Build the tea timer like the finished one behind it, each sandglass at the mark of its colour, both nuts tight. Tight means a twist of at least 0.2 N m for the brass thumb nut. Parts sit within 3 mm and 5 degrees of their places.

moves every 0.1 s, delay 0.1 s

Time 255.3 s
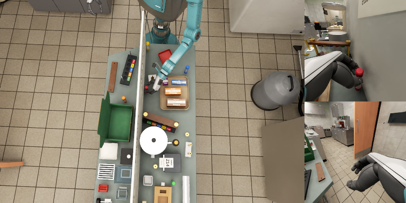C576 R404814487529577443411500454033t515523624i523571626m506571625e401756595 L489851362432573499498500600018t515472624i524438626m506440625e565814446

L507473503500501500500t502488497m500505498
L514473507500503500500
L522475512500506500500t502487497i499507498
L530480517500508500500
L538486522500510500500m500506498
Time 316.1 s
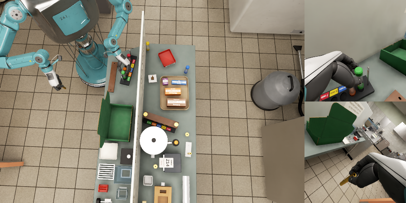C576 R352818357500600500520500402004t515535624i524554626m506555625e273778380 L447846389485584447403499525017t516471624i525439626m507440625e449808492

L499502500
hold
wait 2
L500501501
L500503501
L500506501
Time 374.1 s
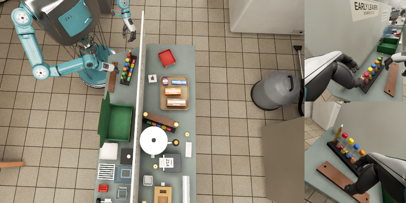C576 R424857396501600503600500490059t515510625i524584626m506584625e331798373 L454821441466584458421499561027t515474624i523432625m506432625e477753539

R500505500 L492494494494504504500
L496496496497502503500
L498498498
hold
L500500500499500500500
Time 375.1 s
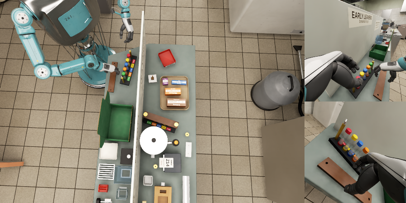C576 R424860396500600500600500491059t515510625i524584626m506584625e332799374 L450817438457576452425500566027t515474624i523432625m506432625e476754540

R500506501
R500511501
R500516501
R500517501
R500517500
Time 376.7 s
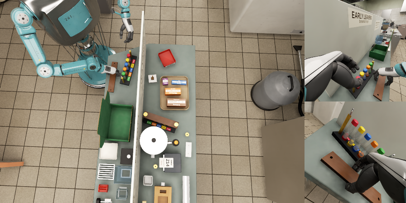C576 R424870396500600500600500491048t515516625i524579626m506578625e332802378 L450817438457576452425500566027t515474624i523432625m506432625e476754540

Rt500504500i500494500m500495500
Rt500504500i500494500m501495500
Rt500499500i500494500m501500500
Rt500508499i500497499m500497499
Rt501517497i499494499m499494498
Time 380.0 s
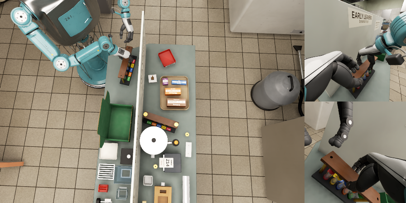C576 R452835410500600500597500477038t515520625i524573626m506573625e362794384 L450817438457576452425500566027t515474624i523432625m506432625e476754540

R500505501
R500506501498500500500
R500507500499500500500
R500507501e500499500
R500505500
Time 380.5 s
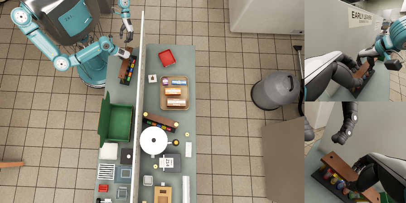C576 R452838410501600498597499476038t515520625i524573626m506573625e362795385 L450817438457576452425500566027t515474624i523432625m506432625e476754540

R501502499
hold
hold
R500500501
hold
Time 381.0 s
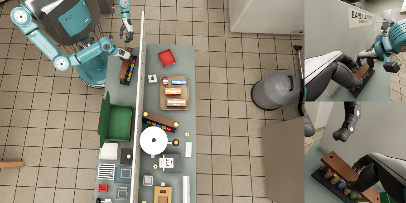C576 R452839410501600498597499476038t515520625i524573626m506573625e362794385 L450817438457576452425500566027t515474624i523432625m506432625e476754540

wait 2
R499500500499500500500
R499502500
R499504500
R500506500
R500507500
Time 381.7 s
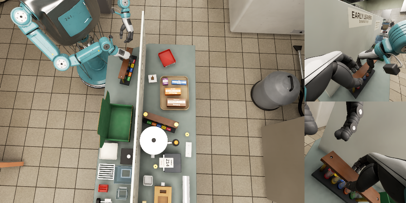C576 R452840410501600497597499476038t515520625i524573626m506573625e361795386 L450817438457576452425500566027t515474624i523432625m506432625e476754540

R500507501
R500505500
R500504500
R500503500
hold
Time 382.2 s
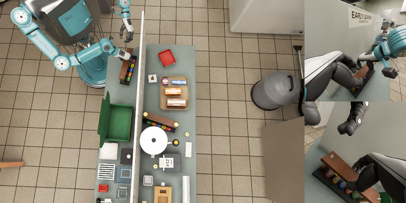C576 R452843410501600497597499476038t515520625i524573626m506573625e361796386 L450817438457576452425500566027t515474624i523432625m506432625e476754540

hold
R500500500t501511498i499494499m500494499
Rt500499500i500499500m500499500
Ri500501500m500501500
R500500500t500499500i500502500m500502500
Rt500499500i500503500m500502500
Rt500498500i500503500m500503500
Rt500492500i500508500m500508500
Rt500494500m500507500
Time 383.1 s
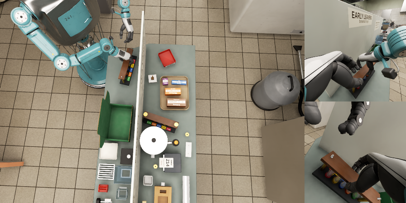C576 R452843410501600497597499476045t515516625i524577626m507577626e361796387 L449817438457576452425500566027t515474624i523432625m506432625e476754540

Ri500505499
R500499500i500501499m500501499
R500496500
R499492499
R495487497501501499500
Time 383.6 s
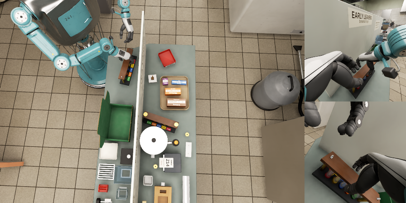C576 R452842410501600497597499476056t515511625i524582625m507582625e361796386 L450817438457576452425500566027t515474624i523432625m506432625e476754540

R490484493502504498500
R482482486504507496500
R474483481506509495500
R467485477508512494500
R463488474509513493500e455505481
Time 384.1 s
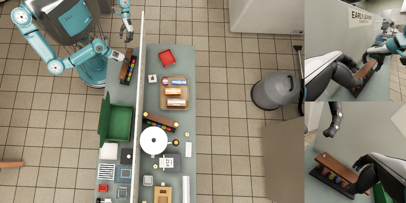C576 R443834404507600504594494466057t515511625i524582625m507582625e353796381 L450817438457576452425500566027t515474624i523432625m506432625e476754540

R461489473508514493500e452503482
R461490472508514493500e451501486
R462489473509514493500e450499489
R461490473509514493500e449495491
R461490473509514493500
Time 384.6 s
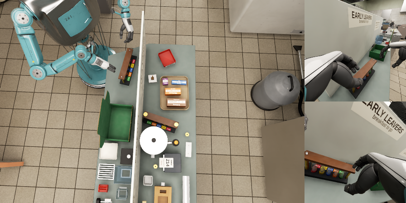C576 R424828391523596515581490442057t515511625i524582625m507582625e327798372 L450817438457576452425500566027t515474624i523432625m506432625e476754540

R461490473509514493500
R461490473509514493500
R461490473509514493500
R461490473509514493500
R461490474508514493500
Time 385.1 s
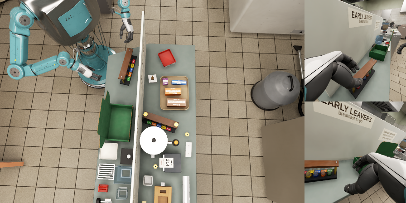C576 R404822377540589522562492422057t515511625i524582625m507582625e300791371 L450817438457576452425500566027t515474624i523432625m506432625e476754540

R461490474508514493500e454459501
R462490474509514493500e459451501
R466491476508513494500e467449500
R471493480507511495500e476452500
R479495486505508496500 L500500500
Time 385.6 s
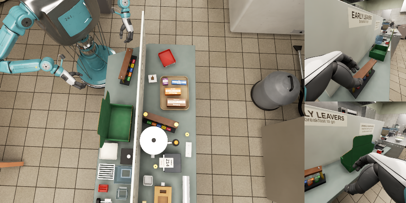C576 R385816364556580523541498409057t515511625i524582625m507582625e277769371 L449817438457576452425500566027t515474624i523432625m506432625e476754540

R487496491503505497500
R494498496
hold
hold
hold
B497505497
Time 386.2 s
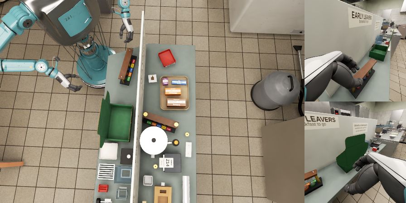C576 R380815361560577522535500406057t515511625i524582625m507582625e273757371 L449817438457576452425500566027t515474624i523432625m506432625e476754540

B492514492
B486524485
L501500503500500500500 B481534479
B477542475
B473548471
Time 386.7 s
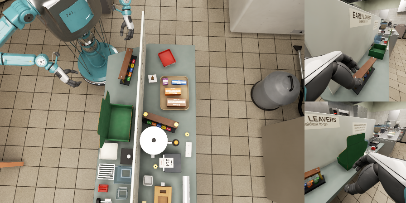C576 R378815370561577520531500405057t515511625i524582625m507582625e272757385 L450817445455577454428500569027t515474624i523432625m506432625e482754546

B471553468
B469556466
B469557465
R500500500 B470556466
B472552468
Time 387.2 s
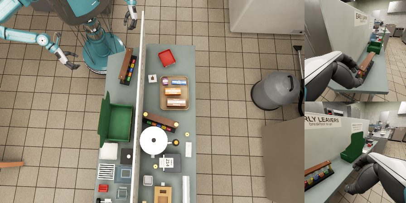C576 R375815400563577512519500402057t515511625i524582625m507582625e271757428 L455817465450577460437500578027t515474624i523432625m506432625e499754561

B474547472
B478540476
B483531481
B488521487
L499500498 B493511493
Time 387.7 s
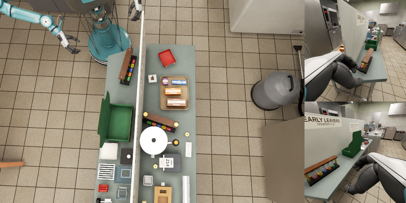C576 R375815425564577506509499400057t515511625i524582625m507582625e274757463 L462817482446576465445500584027t515474624i523432625m506432625e514754573

B498504497
B501503497
B501507495
R501500500 B500513492
B500518489
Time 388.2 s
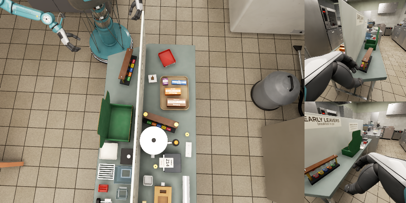C576 R375815428564577505507500400057t515511625i524582625m507582625e275757468 L463817483446577466447500585027t515474624i523432625m506432625e518754574

B501522485
B501525482
B501529480
B502534477
B502538475
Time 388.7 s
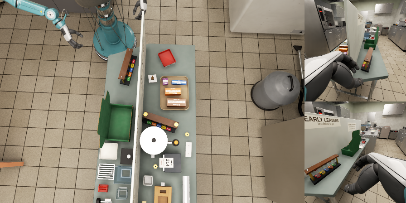C576 R379815434564577501501500400057t515511625i524582625m507582625e282757480 L470817484444577469452500588027t515474624i523432625m506432625e530754571

B503541472
B503544470
B503548467
B503551465
B504554463
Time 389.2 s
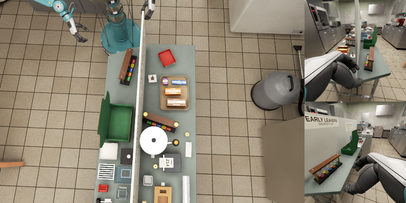C576 R388815445564577494490500400057t515511625i524582625m507582625e296757501 L484817484441577476462500592027t515474624i523432625m506432625e553754565

B504557461
B505560459
B505562457
B505564456
B505567455
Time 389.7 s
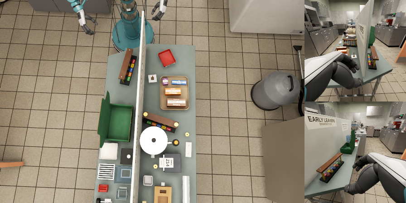C576 R403815460562577483474500403057t515511625i524582625m507582625e325757533 L504817482437577486478500598027t515474624i523432625m506432625e589754548

B505569453
B506570452
B506571451
B506573450
B506574449
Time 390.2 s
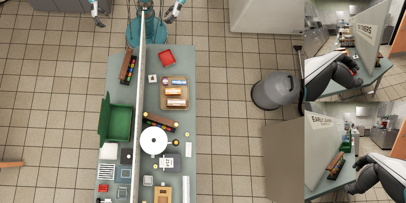C576 R420815471558577473459500409057t515511625i524582625m507582625e352757554 L523817477436577496494500600027t515474624i523432625m506432625e615754530

B506574449
B506575449
B507575449
B507575449
B506574449
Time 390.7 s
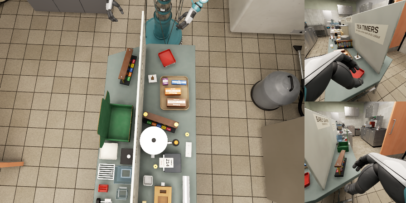C576 R442815481552577462442500419057t515511625i524582625m507582625e391757576 L545817467436577509513500599027t515474624i523432625m506432625e645754501

B506574449
B506573450
B506572451
B506571451
B506569452
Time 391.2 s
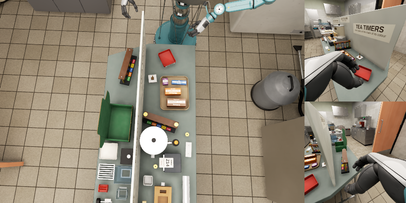C576 R466815486544577453427500431057t515511625i524582625m507582625e434757589 L564817453439577521532500595027t515474624i523432625m506432625e668754467

B505567454
B505565455
B505563457
B504561459
B504558460
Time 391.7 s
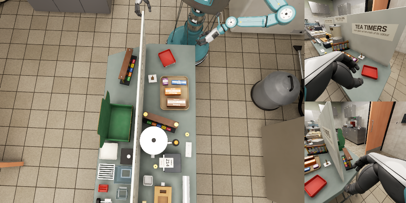C576 R488815487535577446416500445057t515511625i524582625m507582625e474757594 L578817437444577531548500588027t515474624i523432625m506432625e684754433

B504555462
B504552464
B503549466
B503546469
B503542472
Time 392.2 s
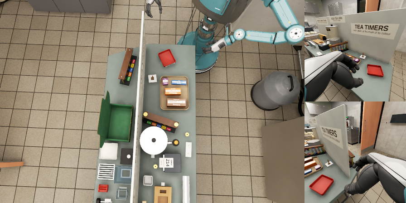C576 R505815485527577442409500458057t515511625i524582625m507582625e507757593 L588817422449577539560500580027t515474624i523432625m506432625e692754404

B502539474
B502535476
B502531479
B501526482
B501522484
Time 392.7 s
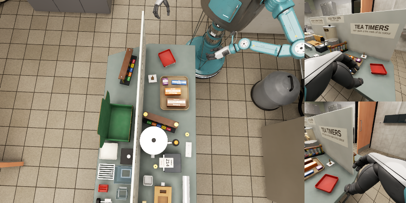C576 R517815482521577439406500467057t515511625i524582625m507582625e529757589 L593817411453577544568500574027t515474624i523432625m506432625e695754383

B501518487
B501515490
B500510493
B500506496
hold
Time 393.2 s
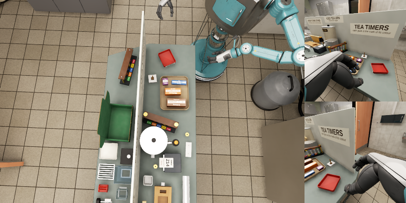C576 R522815480518577439404500471057t515511625i524582625m507582625e539757587 L595817406455577546571500571027t515474624i523432625m506432625e695754373

B501503498
B502507496
B503513493
B504517491
B506522488
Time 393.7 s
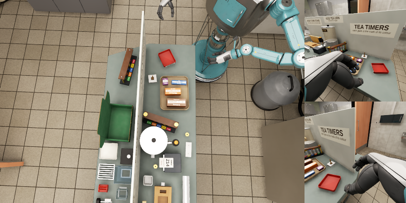C576 R524815479518577438404500472057t515511625i524582625m507582625e542757585 L595817404455577546572500570027t515474624i523432625m506432625e695754370

B507526485
B508530483
B509534481
B511538479
B512541477
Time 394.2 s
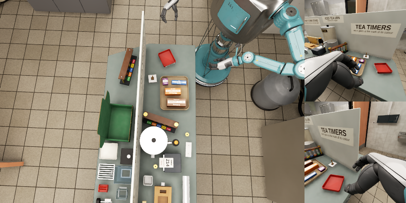C576 R530815472514577437402500478057t515511625i524582625m507582625e554757577 L597817394458577549576500565027t515474624i523432625m506432625e695754353

B512545474
B513548472
B515552471
B516555469
B517557467
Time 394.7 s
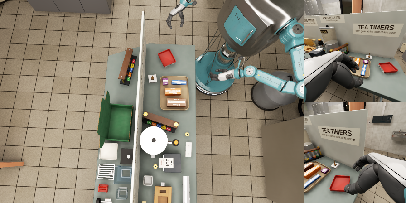C576 R539815460508577436401500488057t515511625i524582625m507582625e574757562 L598817375463577553582500557027t515474624i523432625m506432625e691754325

B517560466
B518562465
B519564463
B519566462
B520568461
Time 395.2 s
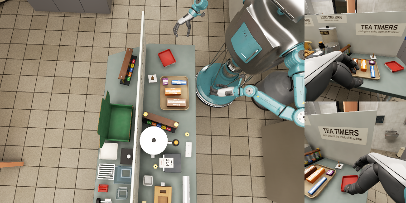C576 R549815442499577436400500501057t515511625i524582625m507582625e597757538 L596817350470577557589500546027t515474624i523432625m506432625e682754288

B520570461
B521571460
B521571459
B521571459
B521571459
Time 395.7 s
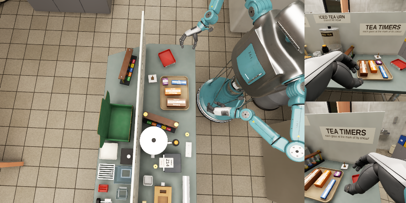C576 R557815420489577437401500516057t515511625i524582625m507582625e619757508 L590817322479577561595500532027t515474624i523432625m506432625e666754248

B521572459
B521572459
B521571460
B520569461
B520568461
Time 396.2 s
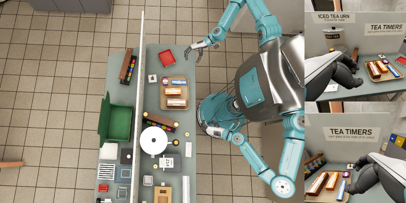C576 R563815397480577439405500531057t515511625i524582625m507582625e637757474 L580817295489577563599500517027t515474624i523432625m506432625e643754210

B520567462
B519566463
B518564464
B518561465
B517558466
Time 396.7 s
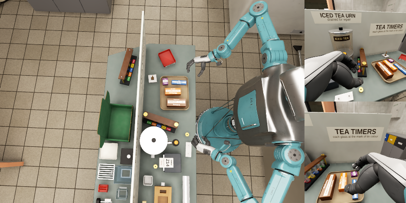C576 R564815375471577443410500544057t515511625i524582625m507582625e649757440 L566817271498577564600500503027t515474624i523432625m506432625e617754178

B516556468
B515553470
B514550472
B513547473
B512543475
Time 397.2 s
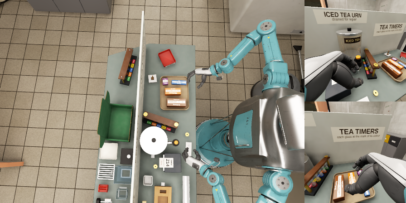C576 R563815356465577446416500555057t515511625i524582625m507582625e655757411 L553817253506577564600500491027t515474624i523432625m506432625e591754155

B511539478
B510535480
B508532482
B507528484
B506523487
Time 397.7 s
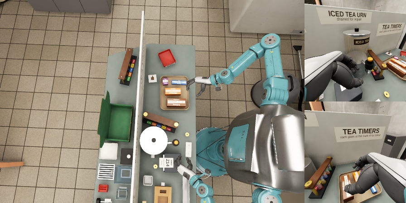C576 R561815344460577450421500562057t515511625i524582625m507582625e658757391 L542817242512577563598500482027t515474624i523432625m506432625e573754141

B505518490
B504514492
B503510494
B501506497
hold
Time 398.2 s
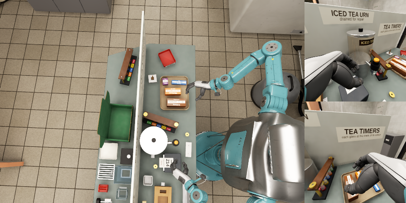C576 R560815338458577451424500565057t515511625i524582625m507582625e658757382 L537817237514577563598500479027t515474624i523432625m506432625e564754135

hold
hold
hold
hold
hold
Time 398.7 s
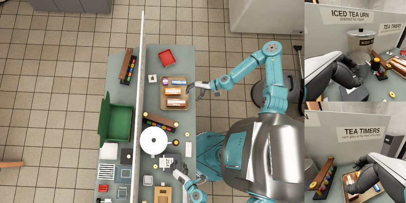C576 R560815338458577451424500565057t515511625i524582625m507582625e658757381 L537817237514577563598500479027t515474624i523432625m506432625e563754134

hold
R501502498501498500500t500502499i500498500m500498500 L498502500499502501500t500503500i500498500m500498500
R503504495502496500500t500505499i500495500m500495500 L494505499498504502500t500508500i500493500m500492500
R506508490504493500500t500505500 L489509498496506503500
R508512485506490500500t500505500i500495500m500495500 L485513497494509505500
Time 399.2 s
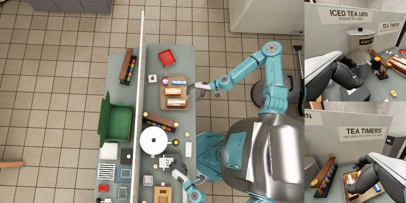C576 R561816337460578451421498562051t515514624i524580625m507579625e658757381 L535819236515578561597501475035t515478624i523428625m506428625e563754135

R509516481508487499500t500502500i500499500m500499500 L481516497493513506500i500498500
R510518478509485499500t500509499i499496500m500497499 L478519496492515507500
R510519476510485499500t500501500i499500500m500499500 L477520496491515508500
R510520475510484500500t500507500i499496500m500496500 L477520496491515508500
R509519475509484500500t500498501i500500501m500500501 L477519496491515508500
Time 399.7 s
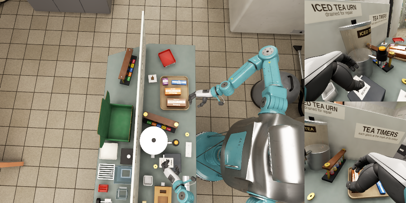C576 R566825326473585456409492540040t515520624i523575625m507575625e658765380 L525828234518587545587507452042t515482624i524425625m506424625e557751141

R508519474509484499500i501500500 L477520496491515508500
R507519473510484499500 L478520496491515507500
R506518472510484499500t500498500 L478520496491514507500
R504518472510484499500 L478520496491514508500
R501519472510484499500 L478521496491515508500
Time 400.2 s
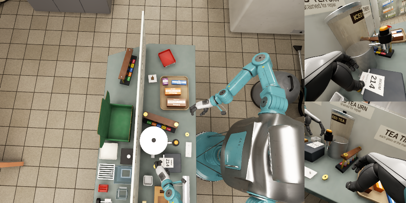C576 R570836312485593465401488510041t515519625i524575625m507575625e655778376 L513839231515595526570509429042t515482624i524425625m506424625e548747153

R497520473509484499500 L480522496491515508500
R494520473509484500500 L482523497491515508500
R492519473510484500500 L487524498491515507500
R490519474510484499500 L492526499491514507500
R487518475510484499500 L496525500493512506500
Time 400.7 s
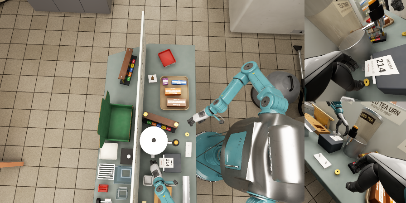C576 R568846298495598479403490480042t515518625i524575625m507575625e644792369 L504851229506600508547504412042t515482624i524425625m506424625e541750166

R486518475509484499500 L499522501495509505500
R485518475509484500500e465512482 L500516501496506503500
R485518477509485500500 L501510500498503502500
R487517481508488500500 L500505500
R490515485506491499500
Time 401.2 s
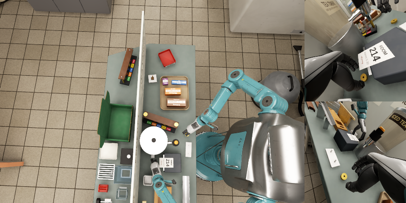C576 R561856287499600495412497452042t515518625i524575625m507575625e627800360 L503860229500600500535500406042t515482624i524425625m506424625e540757173

R494511490503494500500
R497507495502497500500
hold
R500501500500500500500
hold
